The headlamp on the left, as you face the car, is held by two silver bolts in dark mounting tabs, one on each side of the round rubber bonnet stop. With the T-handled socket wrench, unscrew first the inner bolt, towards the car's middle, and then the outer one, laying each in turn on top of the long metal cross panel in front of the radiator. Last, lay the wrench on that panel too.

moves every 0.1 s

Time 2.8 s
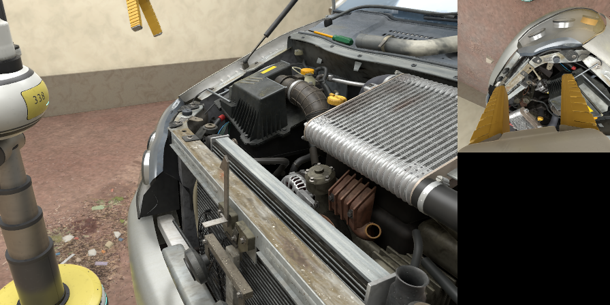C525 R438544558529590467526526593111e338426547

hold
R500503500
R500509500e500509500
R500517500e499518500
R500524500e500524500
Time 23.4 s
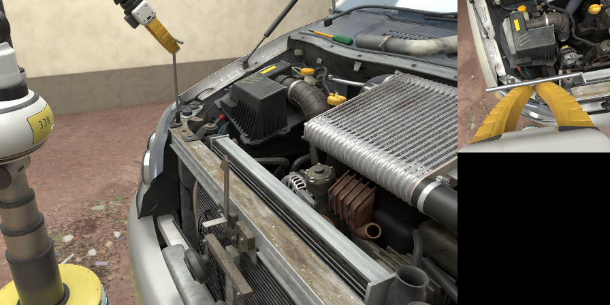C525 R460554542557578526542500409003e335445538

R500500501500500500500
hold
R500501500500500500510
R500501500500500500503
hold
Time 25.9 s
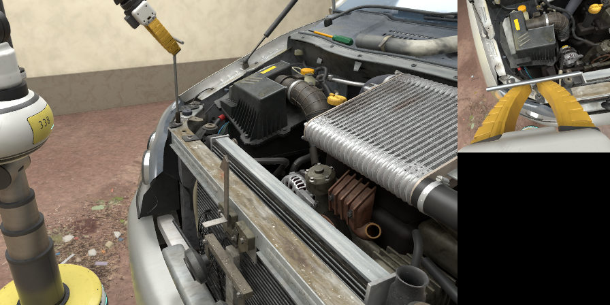C525 R460554542557578526542500409013e335445538

R499500499
R497500498
R494500497
R491500496
R489500495
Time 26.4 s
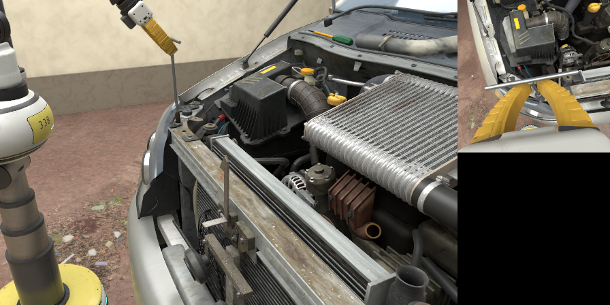C525 R457554541557578526542500409013e333445538

R488498494500500501540
R487492494497500507540
R487485494494500513540
R491479497492501516540
R495476499493503516540
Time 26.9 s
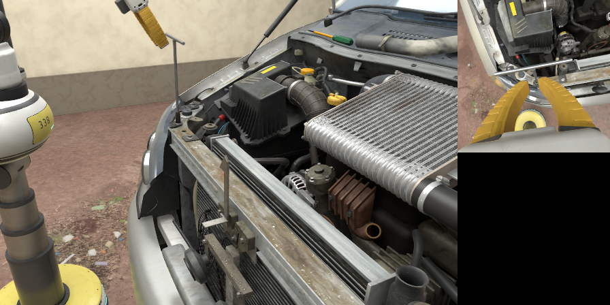C525 R451547538542589519541500409032e326444539

R499478502494508514540
R502481504496512512531
R505487506496514510500
R508491506497515510500
R511495505498515511500
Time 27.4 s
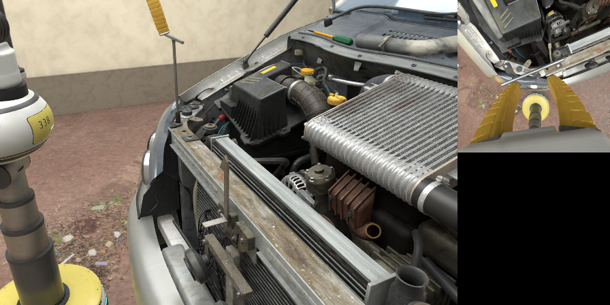C525 R453539540525597505520500402071e330445539

R511497505498515511500
R511498504499515511500
R510499503499515511500
R508501501500515512500
R506504500501515511500
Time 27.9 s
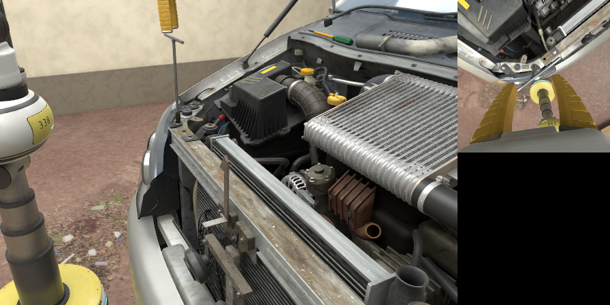C525 R458539542505600499492500400076e346448540

R505505500501515507500
R503506500501516504500
R501510500501513501500
R501515500500508500500
R501518500500504500500
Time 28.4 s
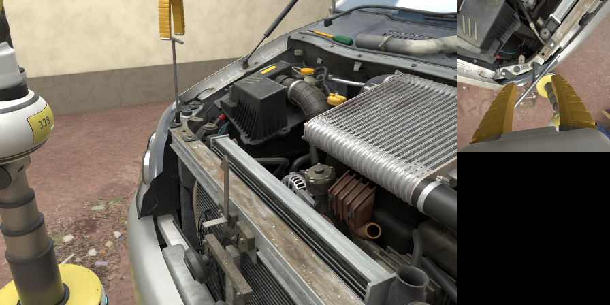C525 R459545542500600500471500404076e353450540

R500519500
R500513500
hold
hold
hold
R500500500500484500500
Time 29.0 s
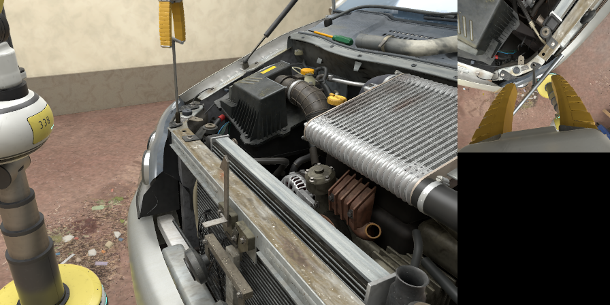C525 R459549542500600500470500404076e355451540

R500500500500469500500
R500500500500466500500
R500500500500469500500
R500500500500471500500
R500500500500471500500
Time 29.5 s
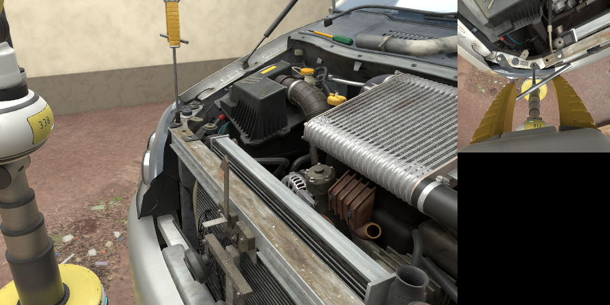C525 R459549542500600500524500403076e355451540

R500500500500470500500
R500500500500466500500
R500500500500464500500
R500500500500462500497
R500499500500455500500
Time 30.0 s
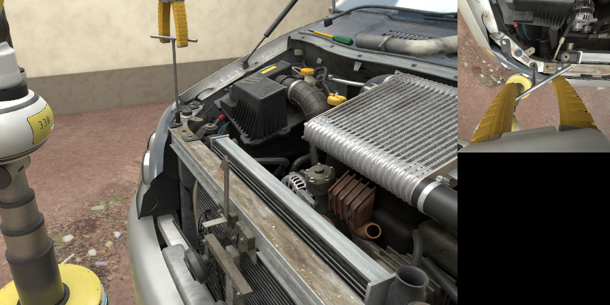C525 R459549542500600500567500426076e354451540

R500499500500451500500
R500499500500449500500
R500500500500450500500
R500500500500450500500
R500499500500450500500
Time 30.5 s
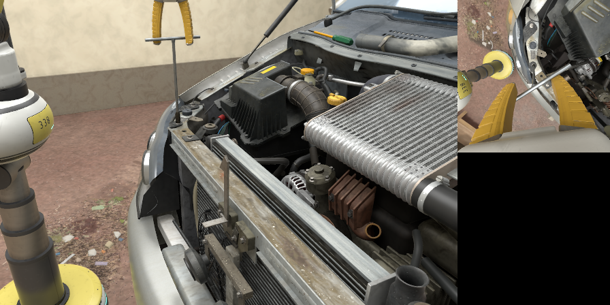C525 R459549542500600500600500504075e354451540

R500499500500449500500
R500499500500451500500
R500499500500451500500
R500499500500451500500
R500500500500450500500
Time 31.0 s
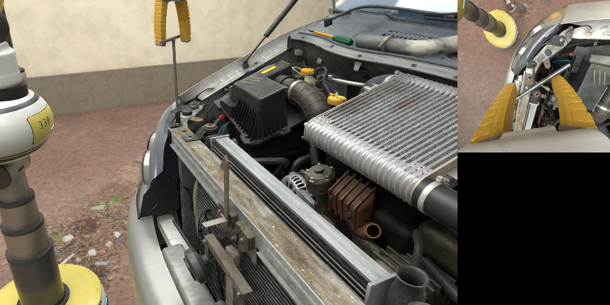C525 R459548542500600500560500580075e354451540

R500500500500454500500
R500500500500471500500
R500500500500488500500
hold
hold
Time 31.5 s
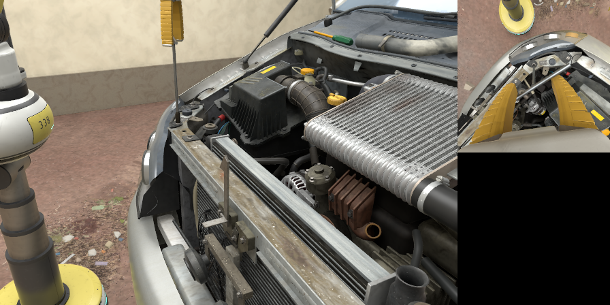C525 R459548542500600500519500598075e354451540

R500500500500512500504
R500498500500523500500
R500488500500525500500
R500480500500524500500
R500484500500534500500
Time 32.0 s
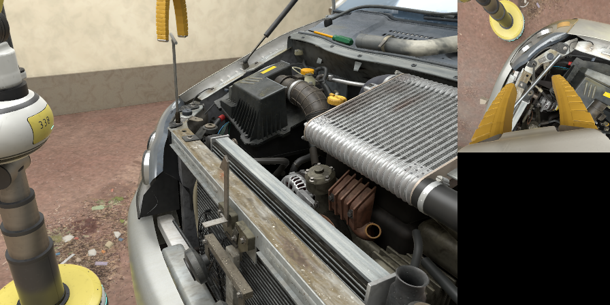C525 R459544542500600500550500587080e353450540

R500494500500548499500
R500500500500554500500
R500500500500555500500
R500500500500555500500
R500500500500557500500
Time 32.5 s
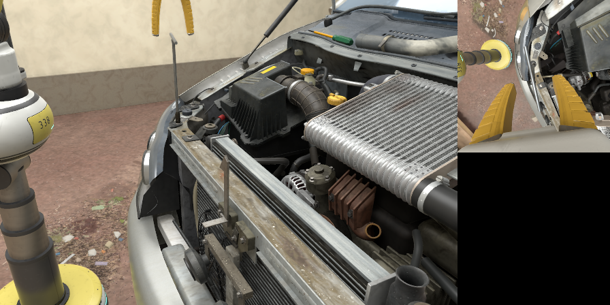C525 R459542542500600500599500511080e352450540

R500500500500556500500
R500500500500556500500
R500500500500556500500
R500500500500555500500
R500500500500556500500
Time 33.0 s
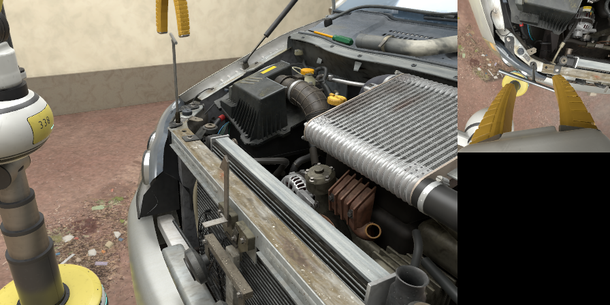C525 R459542542500600500563500423080e352450540

R500500500500556500500
R500500500500555500500
R500500500500557500500
R500500500500556500500
R500502500500553500500
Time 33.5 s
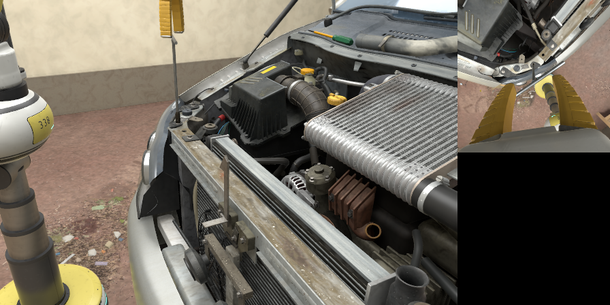C525 R459542542500600500468500405080e352450540

R500511500500541500500
R500520500500523500460
R500516500500491500460
R500506500500461500460
R500500500501445500500
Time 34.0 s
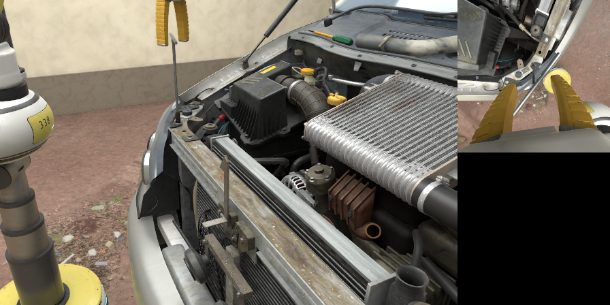C525 R459548542500600500455500411064e354451540

R500500500500442500460
R501500500500443500471
R500500501500442500500
R499499500500443500500
R499499500500443500500
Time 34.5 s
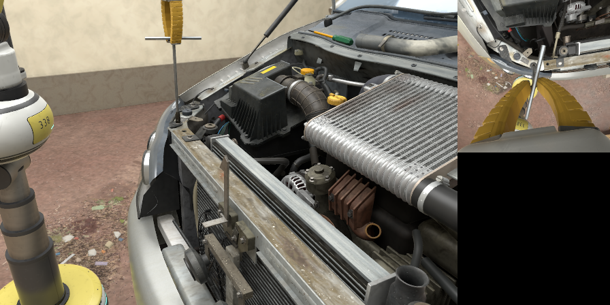C525 R459548542500600500554500416013e354451540

R500499500500443500500
R501500500500442500500
R500500500500442500500
R500500500500442500500
R500500500500443500500
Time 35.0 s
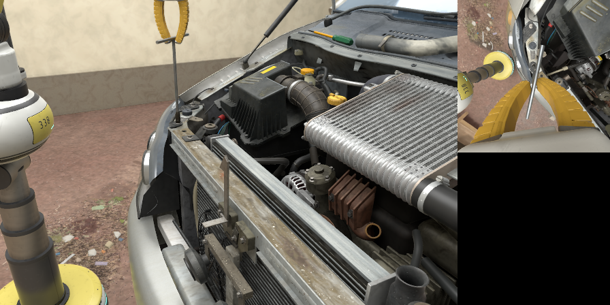C525 R459548542500600500600500503013e354451540

R500500500500442500500
R500500500500442500500
R500499500500443500500
R500499500500444500500
R500500500500447500500
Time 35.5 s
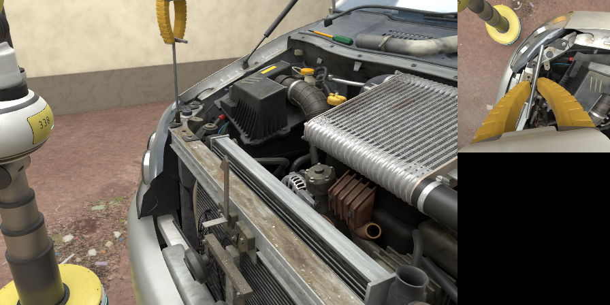C525 R459548542499600500548500587013e354451540

R500500500500465499500
hold
R500500500500498500500
R500500500
R500500500500502500540
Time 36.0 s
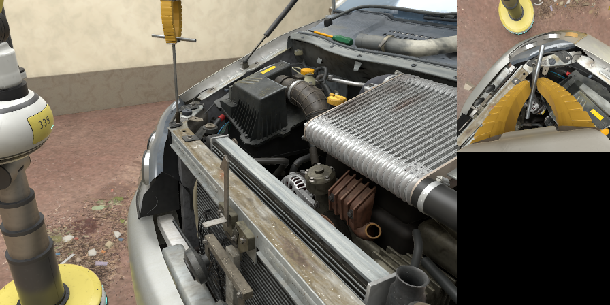C525 R459548542500600500519500598012e354451540

R499500500500511500540
R499498500500521500540
R500489500500524500540
R500481500500525500530
R500484500500536500500
